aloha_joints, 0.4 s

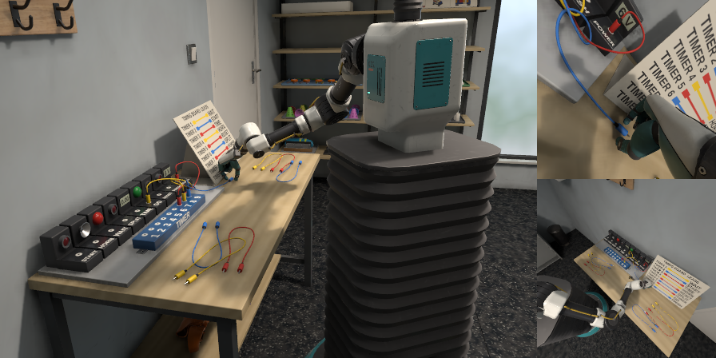R joints -14 53 78 16 -43 44, 330 -663 735, -14 -22 -97, 82 -57 1, 15, tips 15 26 124, 15 67 126, 7 44 74, -10 40 66, -22 39 60. Torso joints 337. Base. Camera 614 937 1307, -25 -91 -34, -96 27 -3
[-0.242, 0.929, 1.359, 0.287, -0.745, 0.761, 0.15, 0.015, 0.026, 0.124, 0.015, 0.067, 0.126, 0.007, 0.044, 0.074, -0.010, 0.040, 0.066, -0.022, 0.039, 0.060, 0.337, 0.000, 0.000, 0.000]

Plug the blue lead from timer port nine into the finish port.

[-0.242, 0.927, 1.356, 0.287, -0.744, 0.760, 0.08, 0.015, 0.030, 0.125, 0.016, 0.062, 0.126, 0.007, 0.044, 0.074, -0.010, 0.040, 0.066, -0.021, 0.039, 0.060, 0.336, 0.000, 0.000, 0.000]
